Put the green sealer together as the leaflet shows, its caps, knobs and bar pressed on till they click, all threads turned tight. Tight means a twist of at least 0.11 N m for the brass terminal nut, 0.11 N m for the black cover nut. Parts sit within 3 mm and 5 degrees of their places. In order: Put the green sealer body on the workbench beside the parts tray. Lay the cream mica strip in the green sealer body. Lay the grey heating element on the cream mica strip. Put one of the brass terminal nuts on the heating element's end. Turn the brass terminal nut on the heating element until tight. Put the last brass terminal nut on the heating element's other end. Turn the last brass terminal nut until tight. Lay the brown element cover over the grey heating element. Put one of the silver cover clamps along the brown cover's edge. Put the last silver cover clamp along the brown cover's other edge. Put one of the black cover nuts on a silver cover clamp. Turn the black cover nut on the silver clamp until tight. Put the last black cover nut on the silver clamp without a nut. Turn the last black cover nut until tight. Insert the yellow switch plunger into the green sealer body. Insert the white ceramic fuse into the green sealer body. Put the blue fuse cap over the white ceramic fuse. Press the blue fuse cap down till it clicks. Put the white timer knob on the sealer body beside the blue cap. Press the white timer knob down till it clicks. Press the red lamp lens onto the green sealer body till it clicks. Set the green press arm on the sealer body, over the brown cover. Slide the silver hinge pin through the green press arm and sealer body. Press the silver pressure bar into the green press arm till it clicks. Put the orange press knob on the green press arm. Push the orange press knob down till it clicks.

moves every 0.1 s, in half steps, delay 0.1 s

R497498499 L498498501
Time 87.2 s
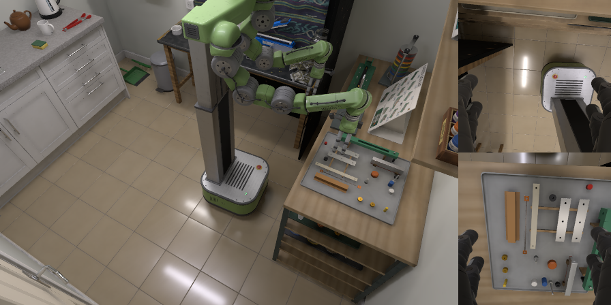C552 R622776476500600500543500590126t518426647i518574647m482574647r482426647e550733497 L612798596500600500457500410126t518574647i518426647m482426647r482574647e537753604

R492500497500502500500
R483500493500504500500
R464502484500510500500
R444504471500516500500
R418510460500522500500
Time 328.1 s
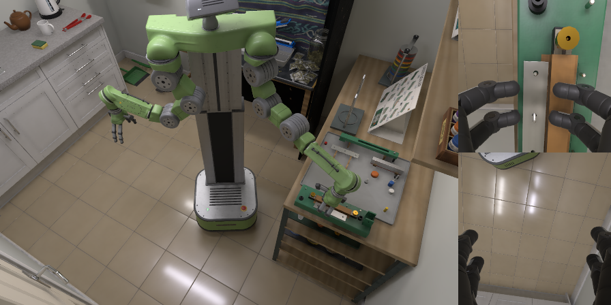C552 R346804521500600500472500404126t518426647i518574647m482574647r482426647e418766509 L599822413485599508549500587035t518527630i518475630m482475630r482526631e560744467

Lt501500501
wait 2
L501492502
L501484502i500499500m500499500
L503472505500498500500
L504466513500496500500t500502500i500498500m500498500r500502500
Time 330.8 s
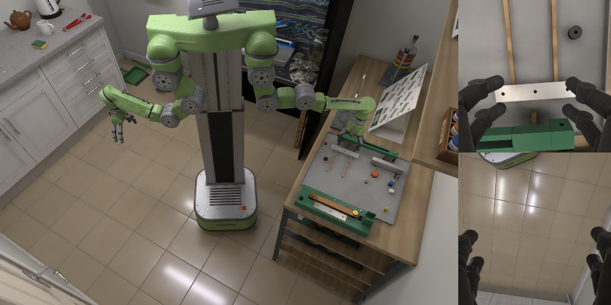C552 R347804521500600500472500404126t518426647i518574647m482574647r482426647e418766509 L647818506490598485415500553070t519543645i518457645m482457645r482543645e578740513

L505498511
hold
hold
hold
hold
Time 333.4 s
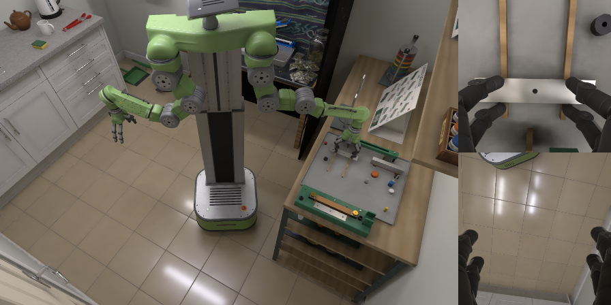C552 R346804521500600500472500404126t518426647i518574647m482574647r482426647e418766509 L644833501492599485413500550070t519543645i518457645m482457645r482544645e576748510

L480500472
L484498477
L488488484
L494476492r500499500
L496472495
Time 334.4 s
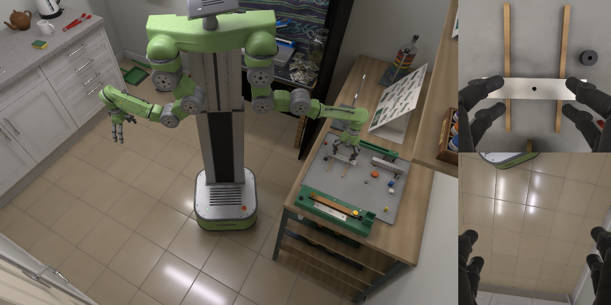C552 R346804521500600500472500404126t518426647i518574647m482574647r482426647e418766509 L640828494491599485413500550070t519543645i518457645m482457645r482543645e572746508

hold
hold
L500494500500498500500
L500488500500492500500t500497496i500503496m500503496r500498496
L503486496502480499500t500496500i500506500m500506500r500494500
L505490496504466498500t500489499i500516498m500516498r500484498
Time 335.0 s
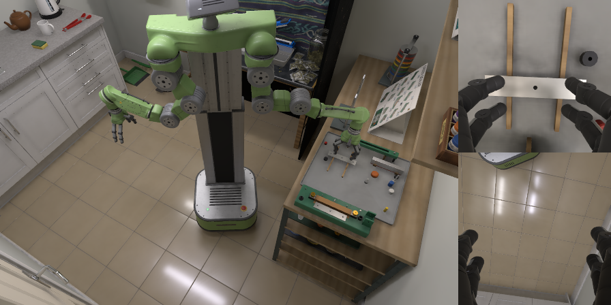C552 R346804521500600500472500404126t518426647i518574647m482574647r482426647e418766509 L641827494492599485410500544064t519540643i518460643m482460643r482540643e571745508

L508496494505446497500t500497495i500503494m500503494r500497494
L512500492508430498500t500497490i500503489m500503489r500498489
L513504489509420500500t500495488i500502490m500502490r500499490
L514508489509414500500t500493497i500503500m500503500r500497500
L514508489510412502500t500505504i500499498m500499498r500501498
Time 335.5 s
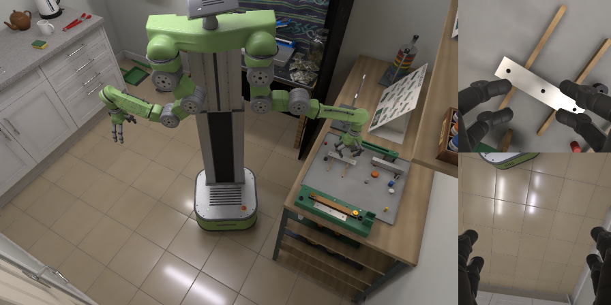C552 R346804521500600500472500404126t518426647i518574647m482574647r482426647e418766509 L645827492502600491403499475045t519530634i518469635m482469635r482531635e570744506

L514508489510412502500t499504501i500501497m500501497r500498497
L516506488509414505500t499501495i500500495m500500495r500499495
L514508489507418505500t500495493i500502497m500502497r500498497
L512506492506432504500t500495496i500502499m500503499r500498499
L508510494504450503500
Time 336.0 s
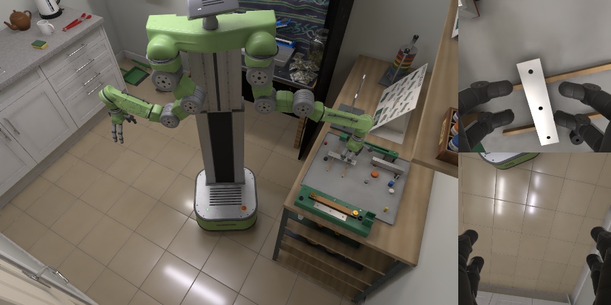C552 R346804521500600500472500404126t518426647i518574647m482574647r482426647e418766509 L648829489501600499438500422044t518530630i518470630m482470631r482529631e575743502

L505508496501468502500t500498500
L502506499501484502500i500501500
Lt500499500
Le483548502
hold
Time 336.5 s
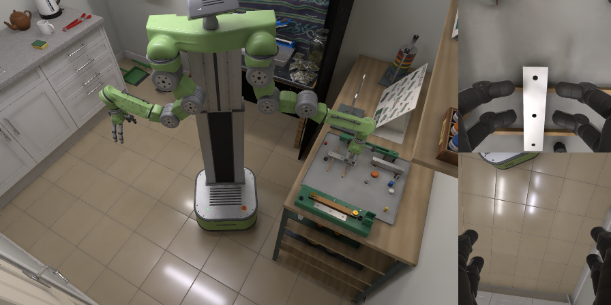C552 R346804521500600500472500404126t518426647i518574647m482574647r482426647e418766509 L649831489500600500450500413040t518528630i518472630m482472631r482528631e578743502

hold
L498504501
L497508499
L497516499
L498520501
L498522501
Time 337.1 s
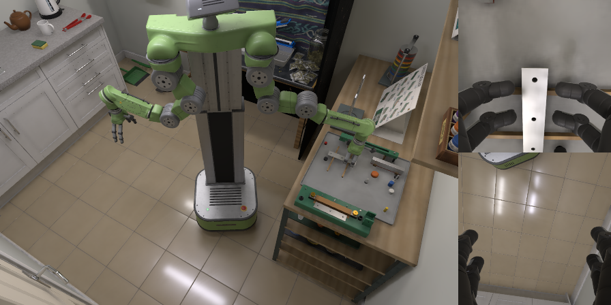C552 R346804521500600500472500404126t518426647i518574647m482574647r482426647e418766509 L649835489500600500450500413040t518528630i518472630m482472631r482528631e578745501

L498520501
L497514499
L498508501
hold
L498500501
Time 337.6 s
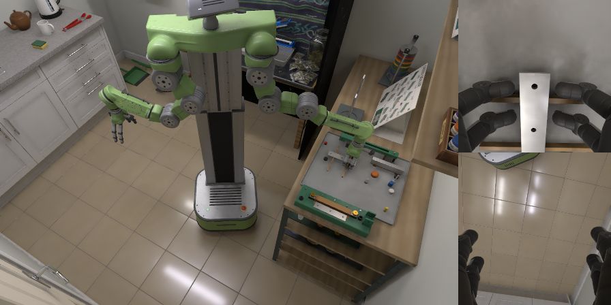C552 R346804521500600500472500404126t518426647i518574647m482574647r482426647e418766509 L649838489500600500450500413040t518528630i518472630m482472631r482528631e579746501

hold
Lt500495500i500505500m500505500r500494500
Lt500490500i500510500r500490500
Li500505500m500505500r500495500
Lt500498500i500505500m500505500r500495500
Lt500506500i500500499m500505500r500500499
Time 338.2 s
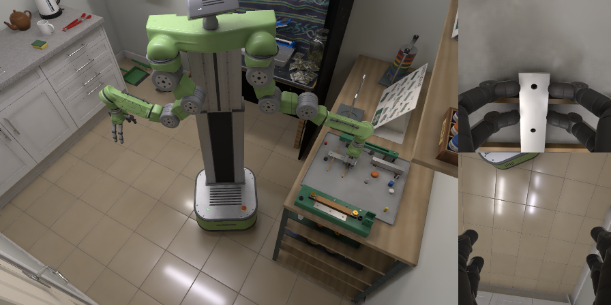C552 R346804521500600500472500404126t518426647i518574647m482574647r482426647e418766509 L649838489500600500450500413028t518521631i518477631m482477631r482522631e579746501

Lt500501498i500507497m500505497r500494497
Lm500505497
Lt500496499i500506499m500505498r500492498
Li500505499
Li500506498m500506498
Lt500497499i500507497m500507497r500491497
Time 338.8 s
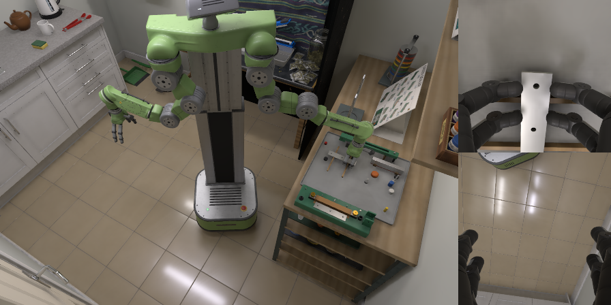C552 R346804521500600500472500404126t518426647i518574647m482574647r482426647e418766509 L649838489500600500450500413026t518522630i518480630m482479630r482521631e579746501

Lt500496498i500508497m500508496r500490496
L498500501i500509496m500509496r500489495
L498496501t500495498i500510496m500510496
L498490501i500511495m500511495r500488494
L498480496t500494497r500487494
L496472491i500512494m500512494r500486493
L490470478499500498500
L481468460498500496500t500492496i500514493m500514493r500484492
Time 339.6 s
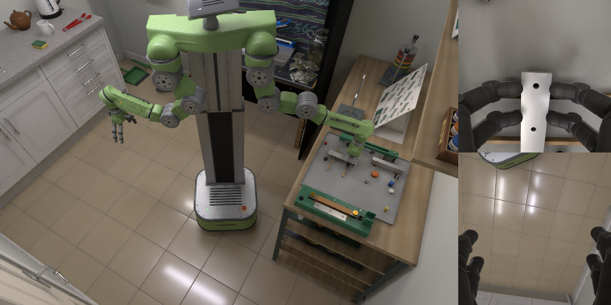C552 R346804521500600500472500404126t518426647i518574647m482574647r482426647e418766509 L649834488500600500450500413026t518522630i518480630m482479630r482521631e577744501

L473468440498500496500
L466468421498500496500i500516492m500515492r500483491
L460470404497500495500t500491496m500516492r500482491
L458472394496498495500t500490495i500517491m500517491r500481490
L455470388495500494500
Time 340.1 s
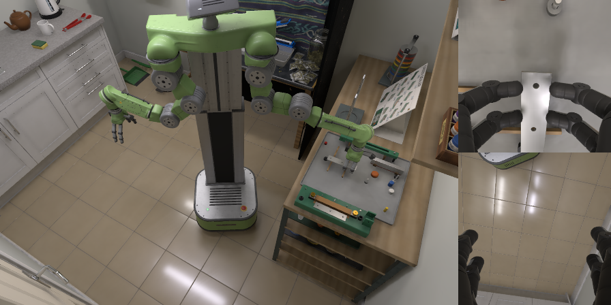C552 R346804521500600500472500404126t518426647i518574647m482574647r482426647e418766509 L640825465505600498450501413026t518522630i518480630m482479630r482521631e568742494

L455468388495500494500t500489494i500519490m500518490r500479489
L454468387495500494500
L455468388496500495500t501488494i500520489m500520489r500478488
L455470393496500495500
L457470397496500495500t500487493i500522488m500521488r500476486
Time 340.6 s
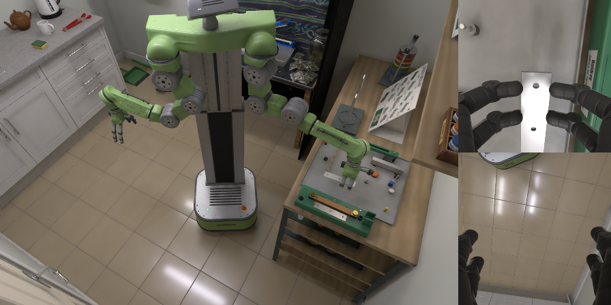C552 R346804521500600500472500404126t518426647i518574647m482574647r482426647e418766509 L630818439510599495450501413026t518522630i518480630m482480630r482521631e561739484

L463476409496500495500
L471484427496500495500t500486492i500523486m500522487r500475484
L478496450t500494497i500518489m500521487r500472482
L485506469497500499500t500508507i500486509m500488508r500511507
L493512486
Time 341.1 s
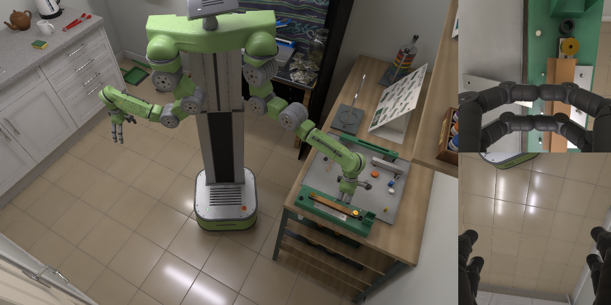C552 R346804520500600500472500404126t518426647i518574647m482574647r482426647e418766509 L622815419514599493451501413000t518510624i518497622m482494622r482506623e560738476

L498510496
hold
L499500503
hold
L499496503
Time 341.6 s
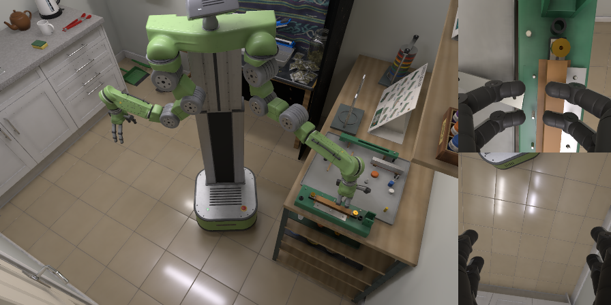C552 R346804521500600500472500404126t518426647i518574647m482574647r482426647e418766509 L622817417514599492451500413020t518518631i518482631m482482630r482517630e560739476

L501490502500502500500
L500488504500508500500t500501500i500498500m500498500r500502500
L501488506499520498500
L501492511498536496500t500503500i500497500m500497500r500504500
L502500517497552495500t500504500i500496500m500496500r500504500
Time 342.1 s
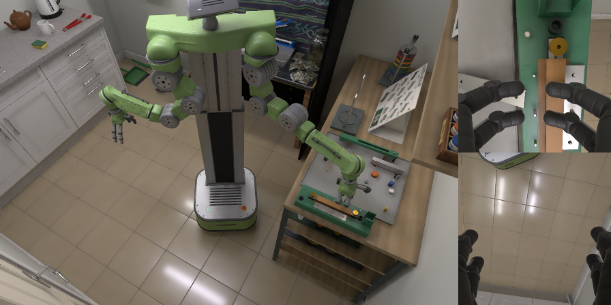C552 R346804520500600500472500404126t518426647i518574647m482574647r482426647e418766509 L622815418514599490442500418022t518519631i518481631m482481630r482519630e559739478

L503506521497568493500i500497500m500497500
L505510524495578494500t500505500i500495500m500495500r500505500
L507510523493582495500t500502500i500498500m500497500r500503500
L507512523493584495500t500505500i500495500m500495500r500505500
L507514523494586496500
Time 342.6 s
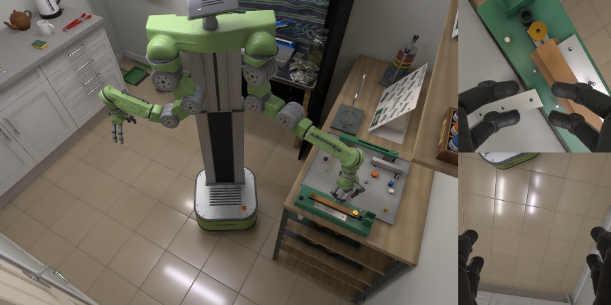C552 R346804521500600500472500404126t518426647i518574647m482574647r482426647e418766509 L623817423509597478405502469033t518525631i518476631m482475631r482525630e559744484

L507514523492586497500
L509512522490584498500
L506512522491578500500
L506512517494568501500
L504514513496554500500
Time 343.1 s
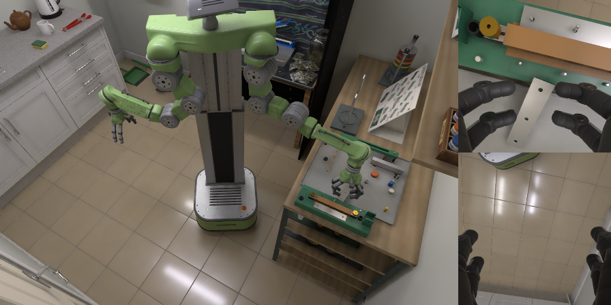C552 R346804521500600500472500404126t518426647i518574647m482574647r482426647e418766509 L625821428489595471411504546040t518528631i518472631m482472631r482528631e567746485

L503514512496538500500
L499510507498520501500
L499506503500508500500
L498504501
hold
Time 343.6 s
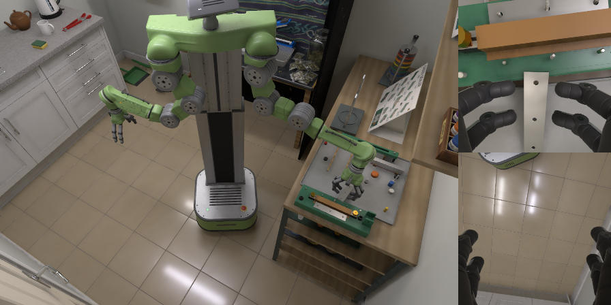C552 R346804521500600500472500404126t518426647i518574647m482574647r482426647e418766509 L625824429484595472421505561040t518528631i518472631m482472631r482528631e570746484

L499498503500500500500
hold
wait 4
L497498504
hold
L499498503
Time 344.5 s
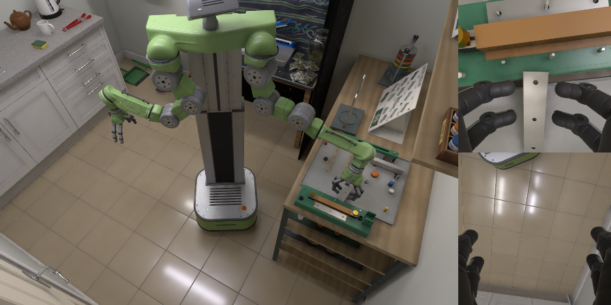C552 R346804521500600500472500404126t518426647i518574647m482574647r482426647e418766509 L625824430484595472421504561040t518528631i518472631m482472631r482528631e570746485

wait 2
L498502501
L498508501
L499516498
L499520498499500498500
L497522499
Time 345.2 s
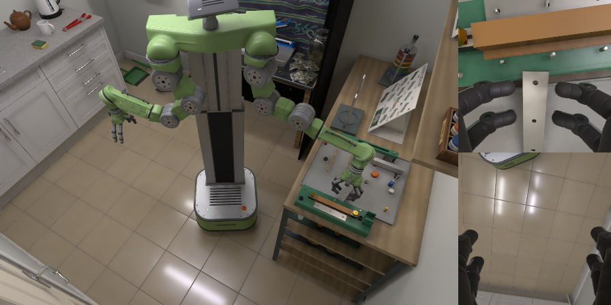C552 R346804521500600500472500404126t518426647i518574647m482574647r482426647e418766509 L625826429484595472421504561040t518528631i518472631m482472631r482528631e571747484

L498520501
L498514501
L498508501
hold
L499500503
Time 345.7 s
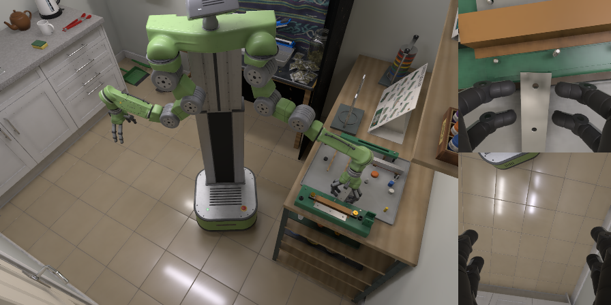C552 R346804521500600500472500404126t518426647i518574647m482574647r482426647e418766509 L625830429484595472421505561040t518528631i518472630m482472631r482528631e571749484

Lt500495500i500503500m500503500r500497500
Lt500492500i500505500m500505500r500492500
L498500501t500494500m500505500r500495500
Li500505500m500505500r500495500
Li500505500m500505500r500495500
Lt500504500i500499500m500502500
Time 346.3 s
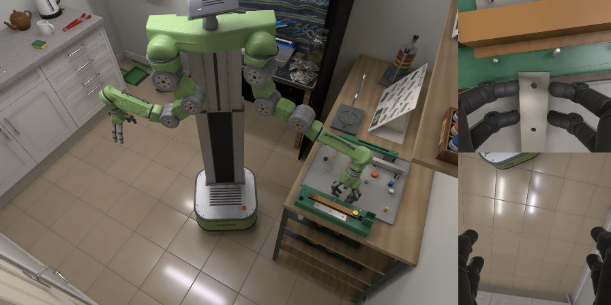C552 R346804521500600500472500404126t518426647i518574647m482574647r482426647e418766509 L625830429484595472421505561028t518522631i518478630m482478631r482521631e571749484

Lt500500498i500505498m500505497r500495497
Lm500505497r500495497
hold
Lt500499500
Lm500504499
hold
Li500505498m500505498r500494497
Lt500498499i500506498m500506498r500493497
Lm500507497r500492497
Lt500497499i500507497m500508497r500491496
Li500508497r500490496
Lt500496498i500509496m500510496
L498498501t500495498i500510496r500488495
L498496501m500511495
L498490501t500494497i500511495m500512494r500487494
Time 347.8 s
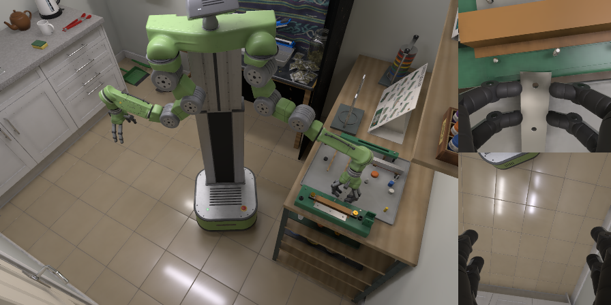C552 R346804521500600500472500404126t518426647i518574647m482574647r482426647e418766509 L625830429484595472421505561026t518522629i518479630m482479630r482521630e571748484

L500484500i500512494m500513494r500486493
L498474501500502500500t500493497i500513494r500485493
L496468502502506499500t500492496i500514493m500514493r500484492
L491464500502516499500m500515493
L487468500502526499500t500491496i500515492m500516492r500483491
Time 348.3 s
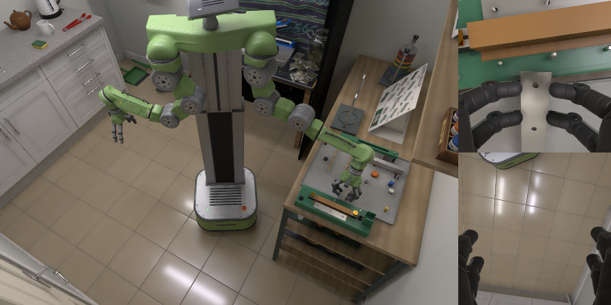C552 R346804521500600500472500404126t518426647i518574647m482574647r482426647e418766509 L624824429483595473424505565026t518522629i518479630m482479630r482521630e570746484

L481474498504536498500
L479480497505544497500t500490495i500517491m500518491r500481490
L475484499505550496500
L475486499505550496500t500489494i500518490m500519490r500480489
L472486498505550496500
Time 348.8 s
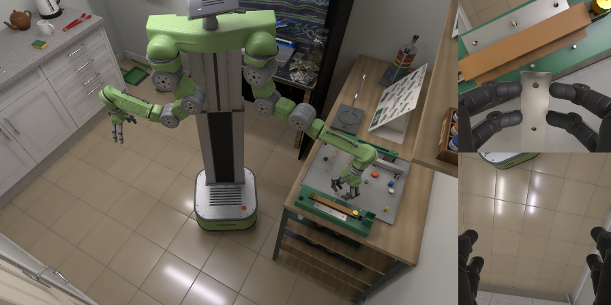C552 R346804521500600500472500404126t518426647i518574647m482574647r482426647e418766509 L619820429478596483451504587026t518522630i518479630m482479630r482521630e570744481

L472486498505550496500t501488494i500520490m500521489r500479488
L473486500503552496500i500520489m500521488r500478488
L473486500503552496500t501487493i500521488m500522487r500477487
L472486498502550495500i500522487m500522486r500476486
L472488498502550495500
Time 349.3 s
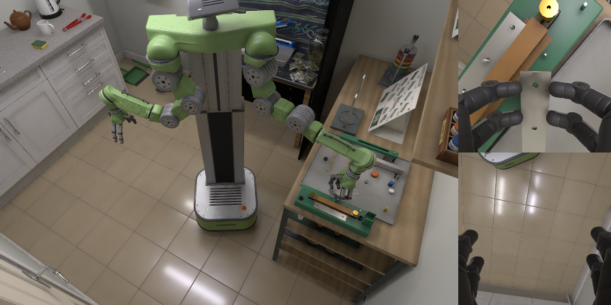C552 R346804521500600500472500404126t518426647i518574647m482574647r482426647e418766509 L612816428478598498500502600026t519522630i518479630m482480630r482521630e566743477

L473486500502550495500
L473486500502550495500
L475490499501546493500
L478498500500540496500
L483506502501530497500
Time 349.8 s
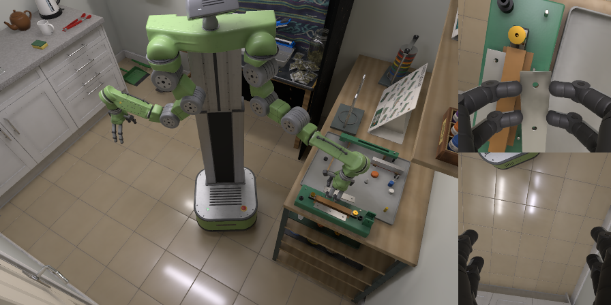C552 R346804521500600500472500404126t518426647i518574647m482574647r482426647e418766509 L606814428484598506538500592026t519522630i518479630m482480630r482521630e560745477

L489510501499520498500
L494514501
L498512501
L499506503500500500500
hold
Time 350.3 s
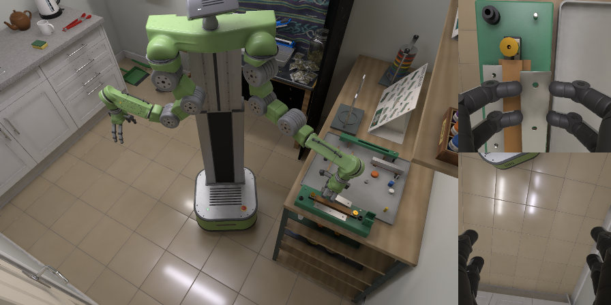C552 R346804521500600500472500404126t518426647i518574647m482574647r482426647e418766509 L604817428485599508549500587026t519522630i518479630m482480630r482521630e559747477

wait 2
L500500500
L502504499500502500500
L503508501
L501514502
L499516503499500498500
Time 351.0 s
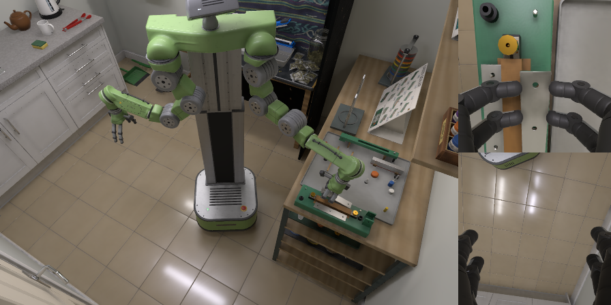C552 R346804521500600500472500404126t518426647i518574647m482574647r482426647e418766509 L605819428485599509550500587026t519522630i518479630m482480630r482521630e560748476

L498514501
L499512503
L499506503
Lt499486492i501522488r501476486
hold
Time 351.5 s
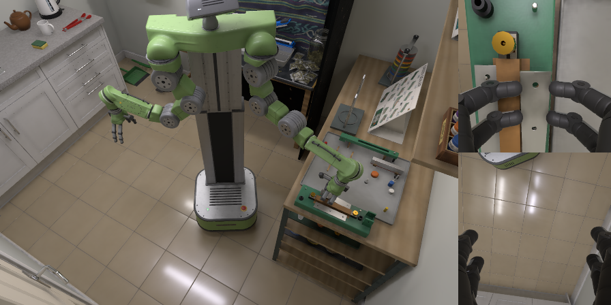C552 R346804521500600500472500404126t518426647i518574647m482574647r482426647e418766509 L605822427486599508550500587026t519522630i518479630m482480630r482521630e560749476

hold
Lt500493496i500512495m500512494r500487494
Lt501500500i500501500m500501500r500499500
Lt501501500i500499500m500499500r500501500
Lt500502500i500498500m500498500r500502500
Lt500503500i500497500m500497500r500503500
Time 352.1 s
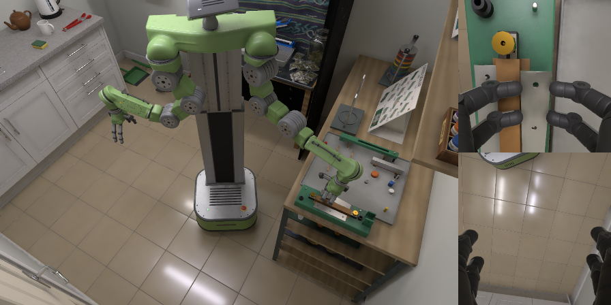C552 R346804521500600500472500404126t518426647i518574647m482574647r482426647e418766509 L605822427486599508550500587027t519522630i518479630m482479630r482522631e560749476

Lt500504500i500495500m500495500r500505500
Lt500503500
Lm500497500
Lr500501500
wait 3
L499492503
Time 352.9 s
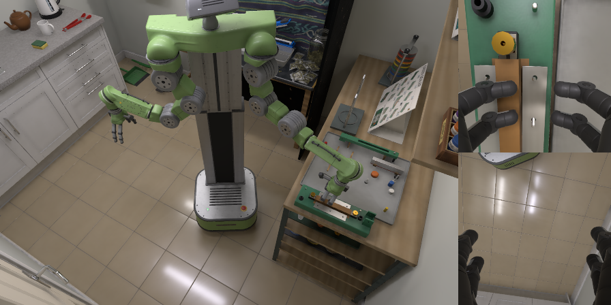C552 R346804521500600500472500404126t518426647i518574647m482574647r482426647e418766509 L605822428486599508550500587036t519527630i518474630m482474630r482527631e559749476

L501486506500504500500r500499500
L505484520500512500500i500500501
L509486538499522498500t500499500
L514496562496536495500t500496500i500504499m500504499r500496499
L519508586496552495500t500498500i500502500m500502500r500498500
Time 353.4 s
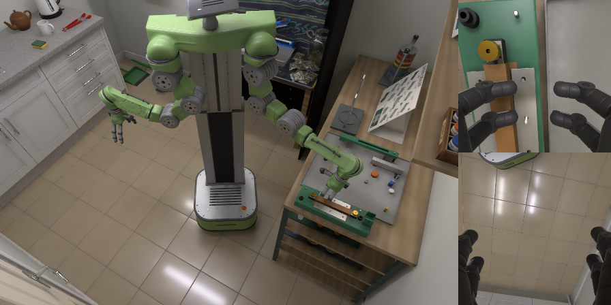C552 R346804520500600500472500404126t518426647i518574647m482574647r482426647e418766509 L607819434489599509563500578035t519525630i518475631m482474630r482525631e557750481

L525518608495566494500t500497499i500505498m500505498r500495498
L531522619493574495500t500493497i500512495m500511495r500488495
L531524625493578495500t499500500i500502500m500501500r500498500
L532524627491580495500t500496499i500507498m500507498r500493498
L529526624492578497500t500503502i500494503m500495503r500506503
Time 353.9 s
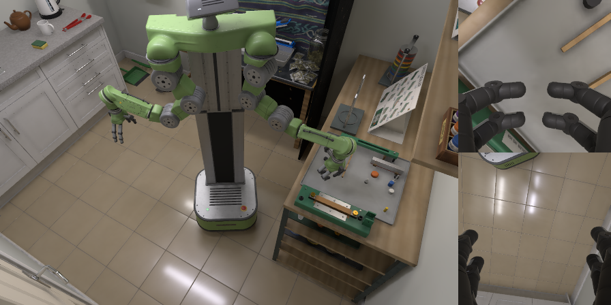C552 R346804521500600500472500404126t518426647i518574647m482574647r482426647e418766509 L614825465498600506597500524023t518521629i518482628m482481628r482518628e548761498

L524526615493574499500
L514520598495564498500
L505516580496552500500
L497512553497534499500
L494506529499520498500
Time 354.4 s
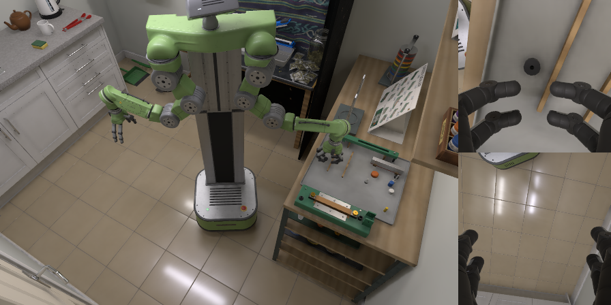C552 R346804521500600500472500404126t518426647i518574647m482574647r482426647e418766509 L618830488500600500596500473029t519523630i518478630m482478630r482522630e543767506

L495504513500510500500
hold
hold
hold
L500498500
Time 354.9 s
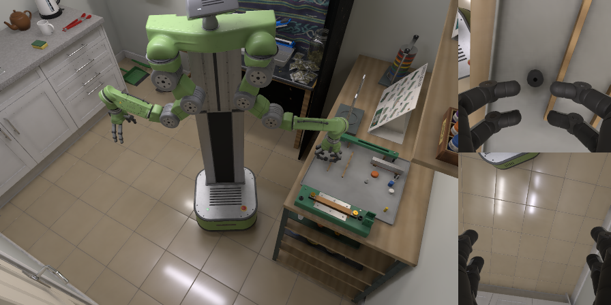C552 R346804521500600500472500404126t518426647i518574647m482574647r482426647e418766509 L617830489500600500595500469029t519523630i518477630m482478630r482522630e542767507

hold
L500498500
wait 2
L499504498
L499510498
L499516498
L499522498
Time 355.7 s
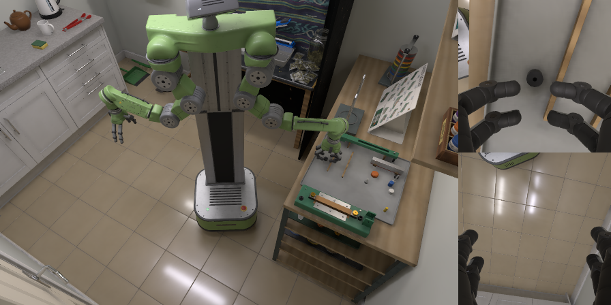C552 R346804521500600500472500404126t518426647i518574647m482574647r482426647e418766509 L617831489500600500595500469029t519523630i518477630m482478630r482522630e542768507

L499524498
L500522500
L500516500
L500510500
hold
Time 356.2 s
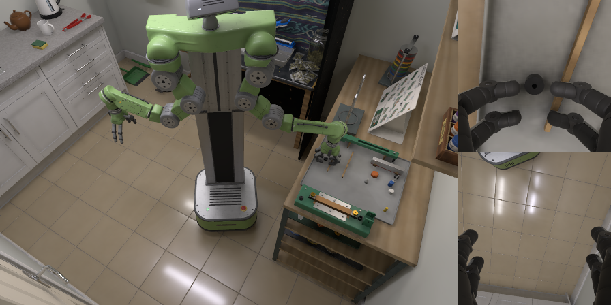C552 R346804521500600500472500404126t518426647i518574647m482574647r482426647e418766509 L617837489500600500595500469029t519523630i518477630m482478630r482522630e543769507

hold
Lt500496500i500502500m500502500r500497500
Lt500494500i500505500m500504500r500495500
hold
Lt500497500i500505500m500504500r500495500
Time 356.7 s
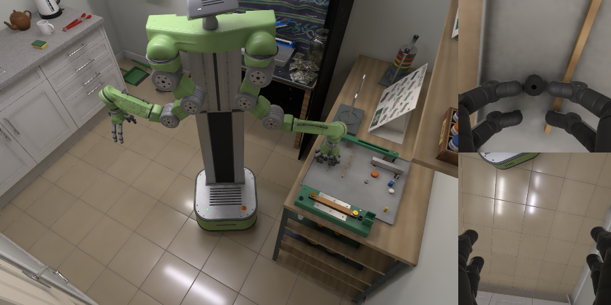C552 R346804521500600500472500404126t518426647i518574647m482574647r482426647e418766509 L617837489500600500595500469021t519518630i518481630m482481630r482519630e542769507

Lt500498500i500505500m500504500r500495500
Lm500504500
Lt500500499i500503499m500502499r500498499
L498500501t500499498i500504497m500503498r500497497
Lt500496498i500506497m500504498r500495498
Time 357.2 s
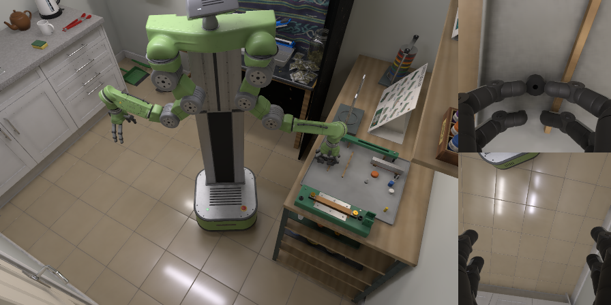C552 R346804521500600500472500404126t518426647i518574647m482574647r482426647e418766509 L617837489500600500595500469017t519517630i518484630m482485629r482514629e542769507

hold
Lm500503499
Li500507497m500503499r500498499
Lt500494498i500509497m500504499r500497499
Li500510497m500504499r500496499
